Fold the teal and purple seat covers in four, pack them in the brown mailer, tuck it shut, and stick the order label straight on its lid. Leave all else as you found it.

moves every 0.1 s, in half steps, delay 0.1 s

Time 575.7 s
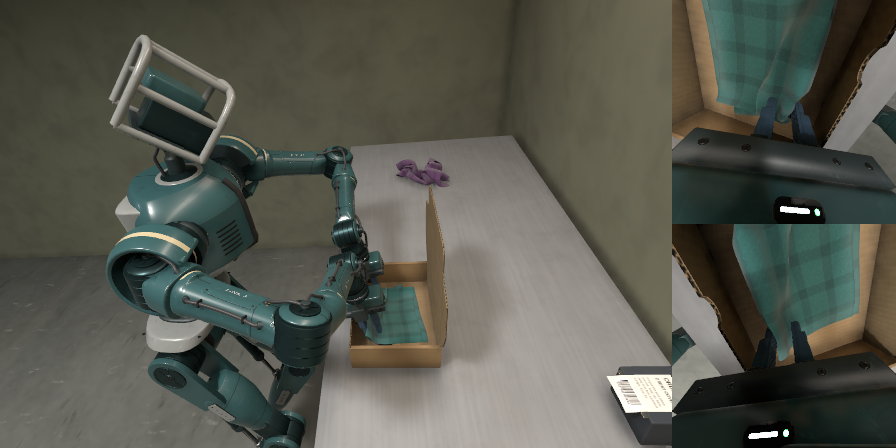C534 R501702426524597498597476493030e474622358 L504702458524597498403524507031e486636533

hold
R497496499 L498498501
R487484501502500504500 L487484501499500503500
R477468502501500506500 L477468502501500506500
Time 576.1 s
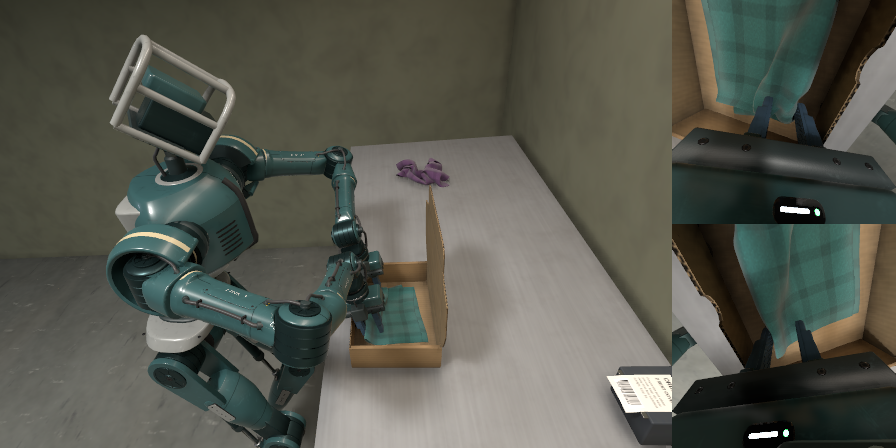C534 R501702426524597498597476493032e474622358 L503702458524597498403524507032e486636533

R481448502500500509500e499466494 L481450502500500511500
R492436501501500513500e498458495 L492436501501500513500e502486504
R500432500501500513500 L500432500500500511500e507462497
R502438499500500511500 L502440499500500511500
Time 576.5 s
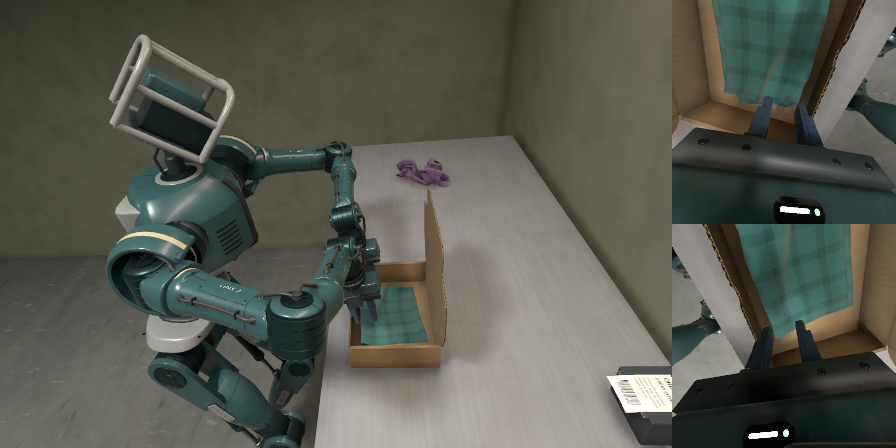C534 R498688427515599499599485493032e473614356 L500688459515599499401515507032e487630534

R502462499501500506500 L502462499501500506500
L500488500
hold
hold
